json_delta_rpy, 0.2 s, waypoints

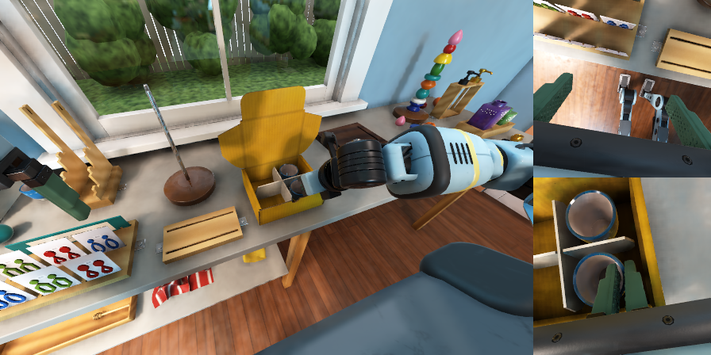R 494 -249 49, 56 2 -83, 3 -100 0, 8. L 442 228 215, 0 0 -100, 0 -100 0, 110. Base. Head -20 46. Camera 222 -28 423, 66 -24 -72, -34 -94 0

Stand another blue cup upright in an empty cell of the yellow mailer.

{"right": {"position": {"x": 0.1, "y": 0.0, "z": -0.5}, "rotation": {"roll": -0.1, "pitch": 0.0, "yaw": 0.0}, "grip": 0.21}, "left": {"position": {"x": 0.1, "y": 0.0, "z": -0.1}}, "base": {"forward": -0.1, "left": 0.1, "turn_left": 0.0}, "head": {"pan": 0.1, "tilt": 0.0}}
